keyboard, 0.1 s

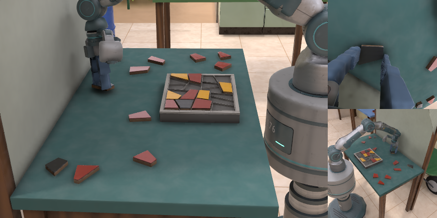R -202 573 1316, 10 98 -16, 49 -19 -85, 54. Base. Camera 604, -1 45 89, 100 2 0

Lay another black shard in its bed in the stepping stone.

> d12 r11 w1 q4 x5
